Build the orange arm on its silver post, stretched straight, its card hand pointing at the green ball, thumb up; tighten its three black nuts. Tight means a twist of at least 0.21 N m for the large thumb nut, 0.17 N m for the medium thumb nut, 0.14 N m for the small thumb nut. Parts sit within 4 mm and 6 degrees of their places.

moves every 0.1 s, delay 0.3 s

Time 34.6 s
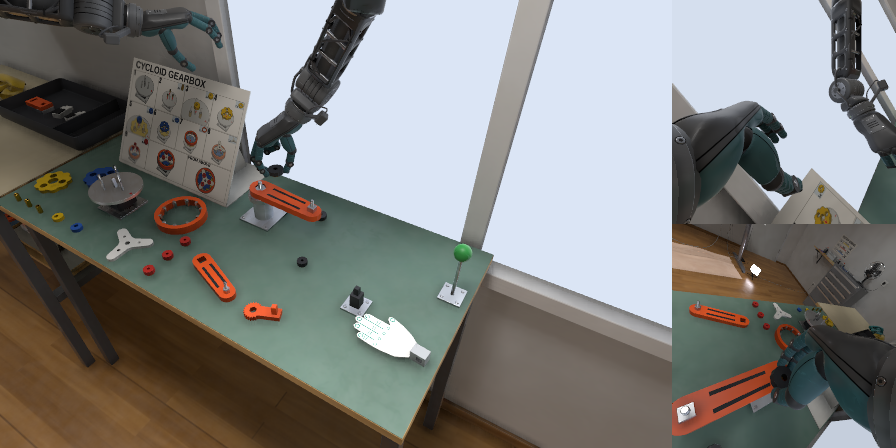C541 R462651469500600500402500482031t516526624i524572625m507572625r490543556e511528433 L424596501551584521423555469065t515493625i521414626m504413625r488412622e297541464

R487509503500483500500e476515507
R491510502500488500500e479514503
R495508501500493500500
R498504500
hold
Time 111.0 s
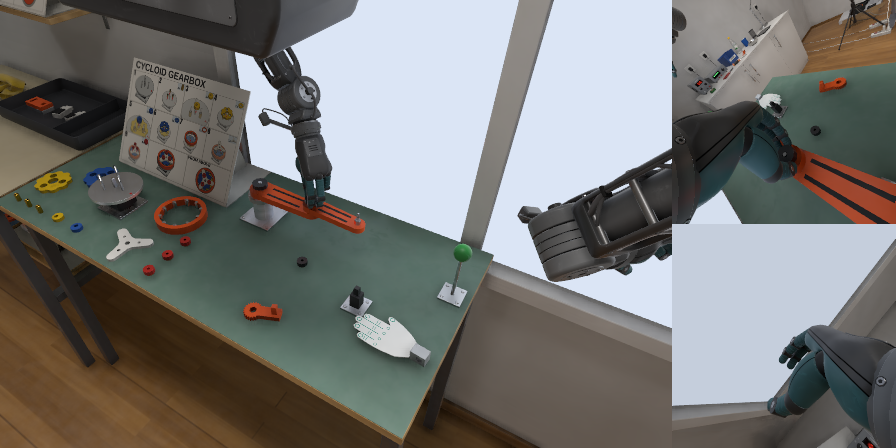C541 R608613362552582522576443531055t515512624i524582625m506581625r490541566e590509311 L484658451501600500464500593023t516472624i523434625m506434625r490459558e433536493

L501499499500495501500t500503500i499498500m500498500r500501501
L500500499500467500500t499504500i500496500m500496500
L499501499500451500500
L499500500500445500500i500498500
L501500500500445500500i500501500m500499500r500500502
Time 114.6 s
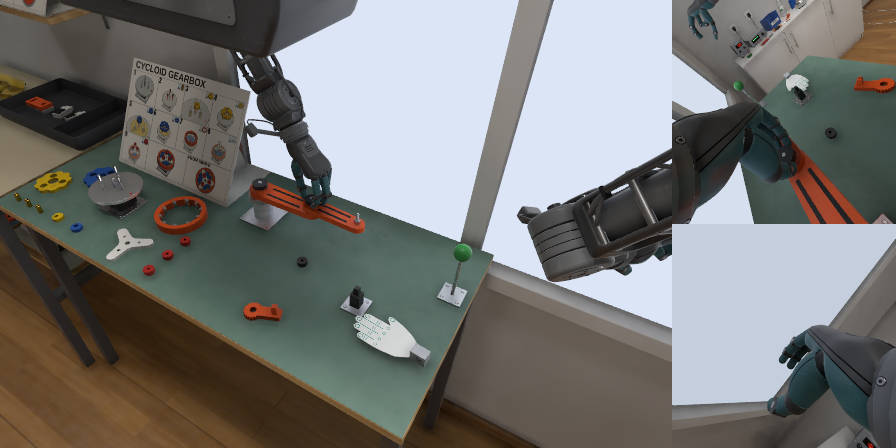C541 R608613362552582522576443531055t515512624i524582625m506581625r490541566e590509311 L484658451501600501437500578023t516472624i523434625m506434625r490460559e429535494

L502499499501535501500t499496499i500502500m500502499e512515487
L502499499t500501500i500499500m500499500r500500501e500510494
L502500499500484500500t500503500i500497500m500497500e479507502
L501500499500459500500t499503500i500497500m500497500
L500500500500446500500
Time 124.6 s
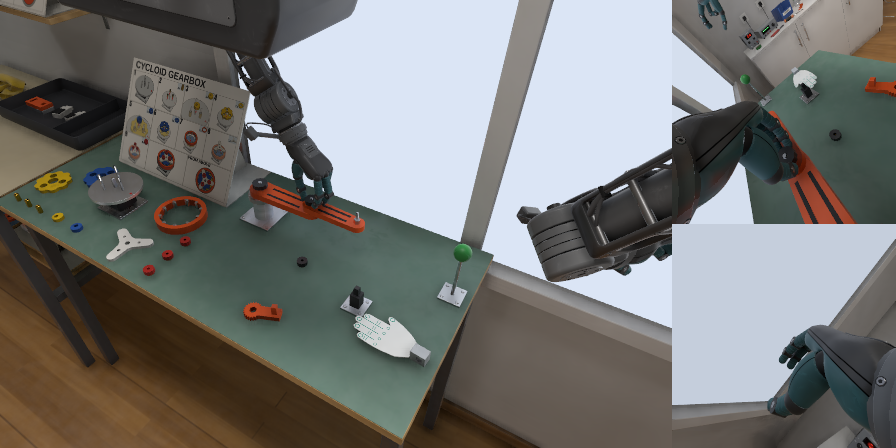C541 R607613362552582522576443531055t515512624i524582625m506581625r490541566e590509311 L485659451500600500423500564022t517474624i523437625m506437624r490457555e426536494

L502500500500495499500
L502500500500489499500t492478493i498509497m500507497
L502499500500491500500t497491498i499504499m500503499
L502498501t502501500i500499500m500499500
Lt502503500i500497500m500498500
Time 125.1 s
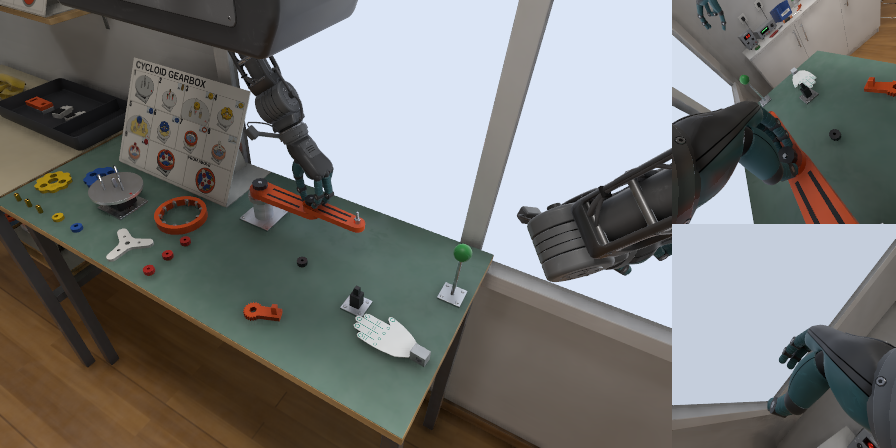C541 R607613362552582522576443531055t515512624i524582625m506581625r490541566e590509311 L485659451500600500424500565022t517474624i524437625m506437624r490457555e425537494

L500499500500500499500t501504500i500495500m500496500
Lt499506499i500489500m500491500r500502504
Lt499505500i500491501r500503506
Lt499502500m500494501r500502507
Lt499499500r500501506
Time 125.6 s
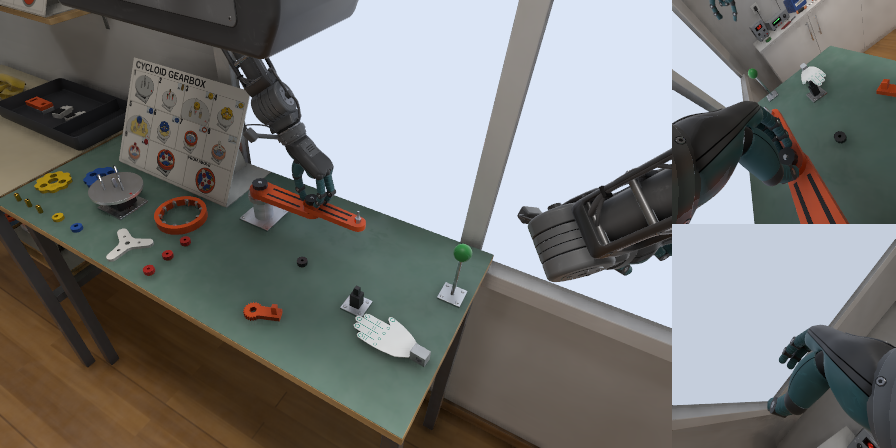C541 R608613362552582522576443531055t515512624i524582625m506581625r490541566e590509311 L485658451500600500417500556029t517478625i524435625m506434624r490457555e422537494

L500492500r500500505
L499482499498499500500t499502500i500497499m500497500
L496479493495493497500t499508500i500491499m500491500
L491484484492484494500i500492500
L486492474492476494500t500506500
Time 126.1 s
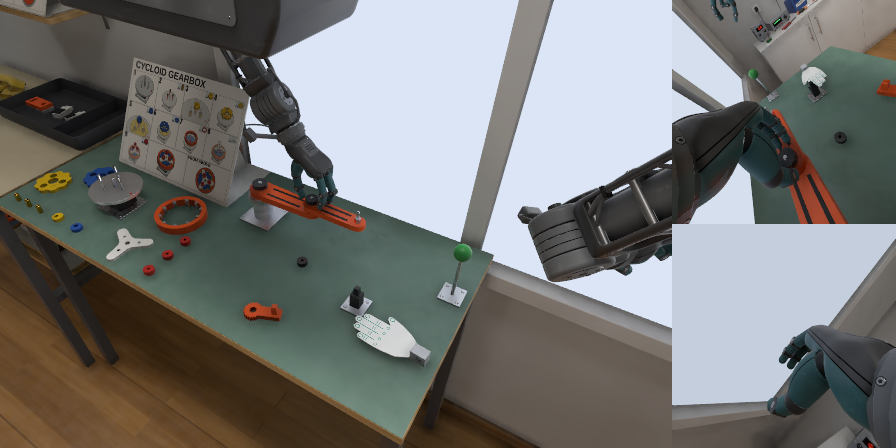C541 R608613362552582522576443531055t515512624i524582625m506581625r490541566e590509311 L485657451501600500417501556040t516481624i524426626m506426625r490460564e422536495

L484497470495470495500e434533467
L483501468497468495500e441534458
L483504467498467496500e450533453
L483506467499466497500e463531452
L484506466500466498500e475529454
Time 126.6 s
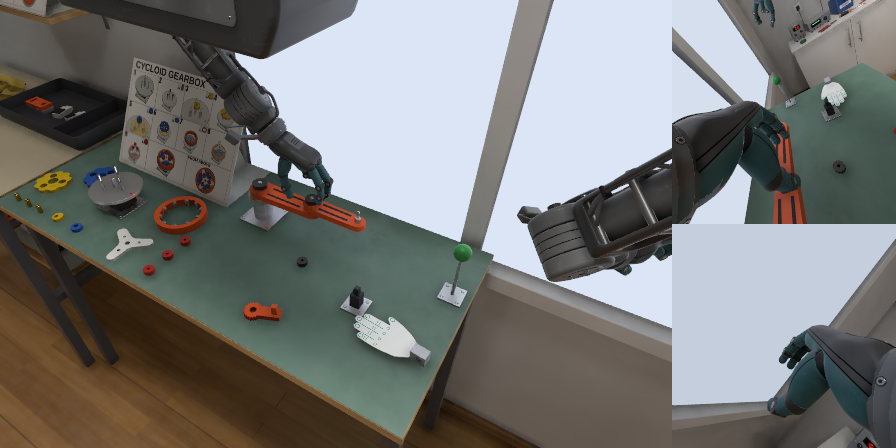C541 R608613362552582522576443531055t515512624i524582625m506581625r490541566e590509311 L480650441510599491404512527057t515489624i524417626m506417625r490459566e398543488

L484507465500466498500e483529452
L485509465500467499500e489529449
L484511465501467500500e496528447
L485513465501466501500e503527446
L485514465500466502500e508525445
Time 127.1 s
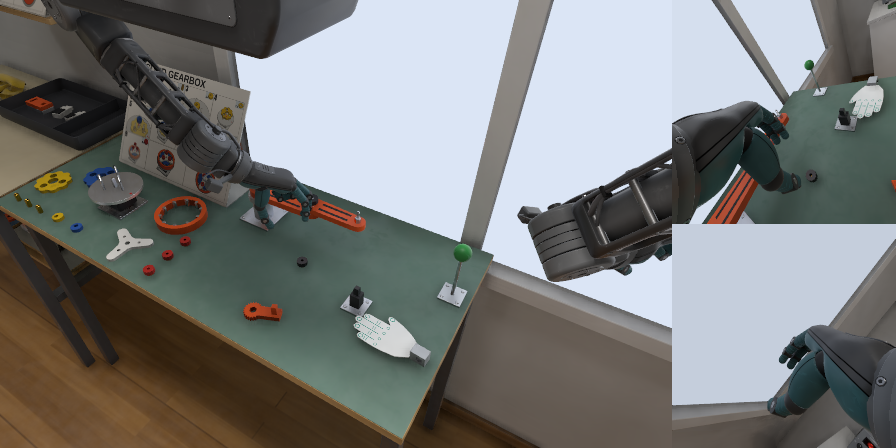C541 R608613362552582522576443531055t515512624i524582625m506581625r490541566e590509311 L472653425518598498407516468057t515489624i524417626m506417625r490459566e381558465

L485516465499467502500e511522444
L486518466499467503500e515518443
L486521466498467505500e518515444
L488523471496472506500e519510452
L490524478494477506500e518506464
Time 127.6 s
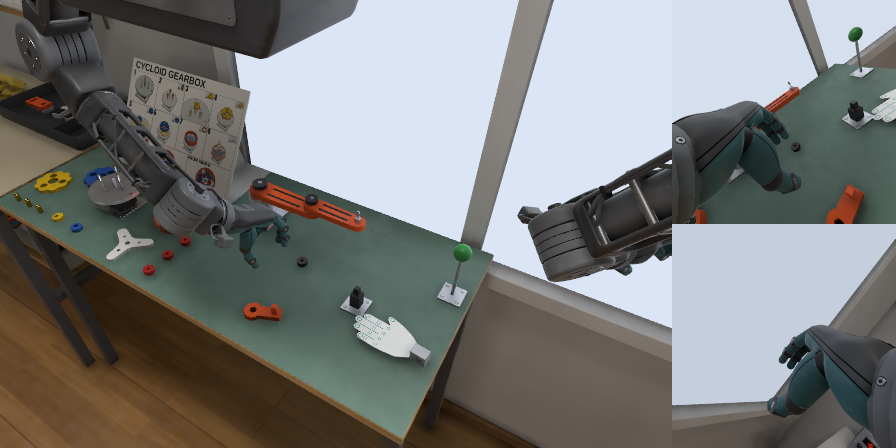C541 R608613362552582522576443531055t515512624i524582625m506581625r490541566e590509311 L464659409515599507436515425057t515489624i524417626m506417625r490459566e382571437

L494522487494485505500
L498519492495492504500
L499512497496497503500
hold
hold
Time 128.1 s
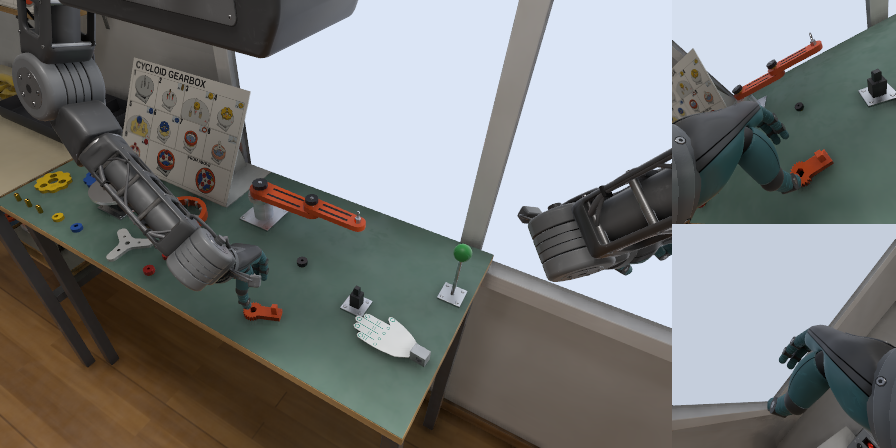C541 R608613362552582522576443531055t515512624i524582625m506581625r490541566e590509311 L457672394502600503481504402057t515489624i524417626m506417625r490459566e391576415

hold
L498507501t500497500i500503500m500503500
L495514503t500494500i500502500m500502500
L496518502500499499500t500495500i500504500m500504500
L499518501t500495500
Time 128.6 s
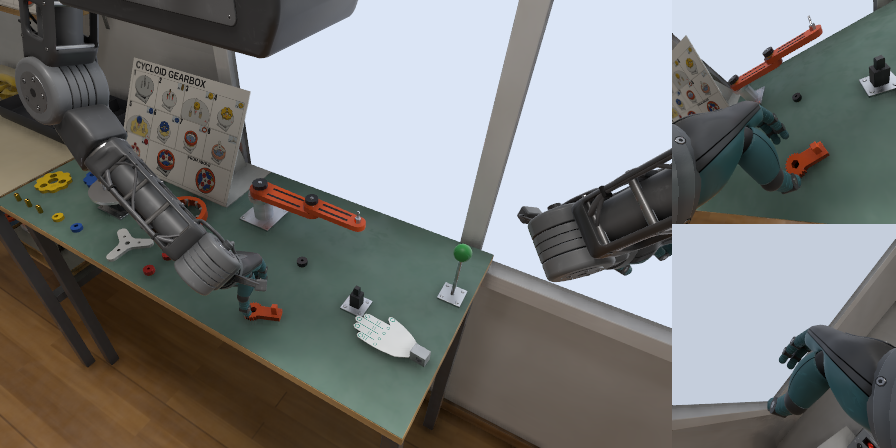C541 R608613362552582522576443531055t515512624i524582625m506581625r490541566e590509311 L457675393500600500484500401057t515489624i524417626m506417625r490459566e393577414

L501515500500500500500t501489499i499506499m500506499r500500498
L500512501t500499500i500502500m500501500r501500500
L500507500t500493499i500505499m500504499r500500499
L500504500t499503500i500501500m500501500r500500501
L500502500i500501500
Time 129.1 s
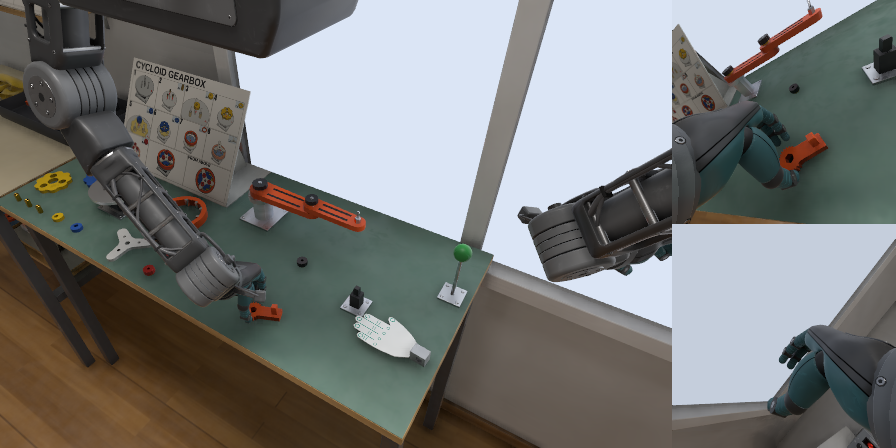C541 R608613362552582522576443531055t515512624i524582625m506581625r490541566e590509311 L455683394501600500485500401047t515483624i524421626m506421625r490459566e396578412

hold
hold
Lt500496500i500504500m500504500
hold
Li500505500m500504500
